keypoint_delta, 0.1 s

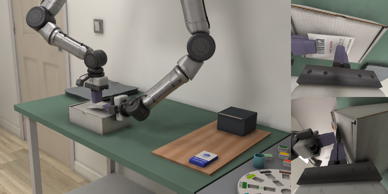R -151 447 1387, -72 17 67, 12 99 -12, 0. L -203 432 1439, 0 100 0, -73 0 68, 0. Base. Camera 1339, 0 28 96, 100 -1 0

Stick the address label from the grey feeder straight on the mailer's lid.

R500503499499497501501506500 L508515492500500499500500499 B500500500
